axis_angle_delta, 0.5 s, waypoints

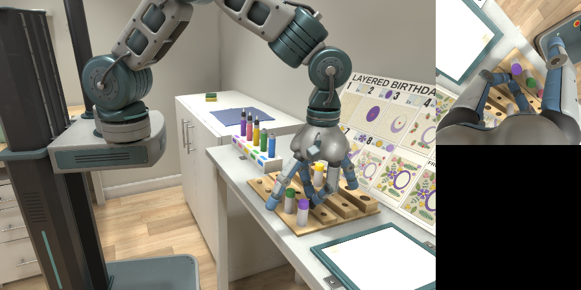R 506 -316 74, 1 0 -100, -23 97 0, 2, tips 0 -10 157, 103 0 154, 0 11 157, -103 0 154. Base. Camera 255 -813 406, 9 92 -38, 99 -11 -3

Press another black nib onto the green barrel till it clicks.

position: -0.7 7.7 6.6; rotation: 0.43 0.90 0.03 0.1; gripper: 0.0; thumb: 0.0 0.9 -0.5; index: -0.4 0.0 0.2; middle: 0.0 -1.4 -0.8; ring: 0.4 0.0 0.2
base: 0.0 0.0 0.0
